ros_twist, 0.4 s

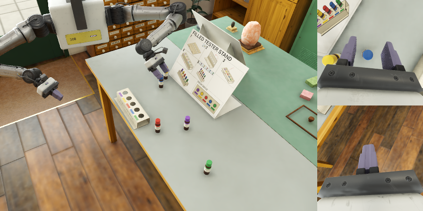R 492 -190 64, 63 61 -48, 70 -72 0, 0. L 520 358 105, 59 43 -69, 59 -81 0, 53. Base. Camera 1552 -25 986, -66 23 -72, 32 95 1

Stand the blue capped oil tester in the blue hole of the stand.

right_twist: {linear: {x: 0.000, y: 0.000, z: 0.000}, angular: {x: 0.00, y: 0.00, z: 0.00}}
right_gripper: {position: 0.000}
left_twist: {linear: {x: 0.000, y: 0.000, z: -0.045}, angular: {x: 0.00, y: 0.00, z: 0.00}}
left_gripper: {position: 0.046}
cmd_vel: {linear: {x: 0.000, y: 0.000}, angular: {z: 0.000}}
